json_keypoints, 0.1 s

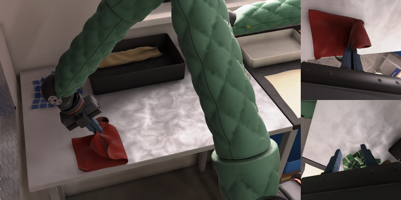R 651 204 143, 0 -1 -100, 55 84 0, 50. L 486 609 93, 9 -43 -90, 18 -88 44, 3. Camera -356 519 943, 75 -7 -66, -9 -100 0
{"right": {"points": [650.7, 204.3, 263.4, 631.6, 174.5, 143.5, 669.9, 232.8, 143.2]}, "left": {"points": [475.6, 660.9, 200.8, 488.4, 598.7, 98.3, 484.3, 618.8, 88.1]}}

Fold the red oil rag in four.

{"right": {"points": [650.5, 203.6, 263.7, 631.3, 173.8, 143.9, 669.5, 232.2, 143.6]}, "left": {"points": [470.8, 679.6, 185.9, 486.2, 605.3, 92.2, 482.4, 623.5, 79.8]}}
